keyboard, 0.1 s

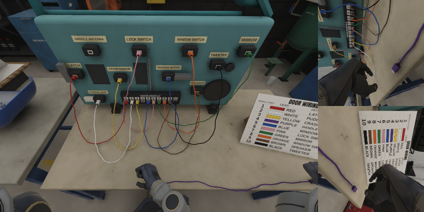R 691 622 148, 71 70 0, 0 0 100, 14, tips 15 26 124, 15 67 125, 6 44 74, -10 40 66, -21 39 59. L -82 629 142, -70 71 0, 0 0 -100, 14, tips 15 -26 125, 15 -67 126, 6 -43 74, -10 -40 66, -21 -39 59. Base. Head 0 48. Camera 710, 0 74 67, 100 -1 0

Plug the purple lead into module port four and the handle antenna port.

R> d2 f2 L> d2 B 1 -17 0.0
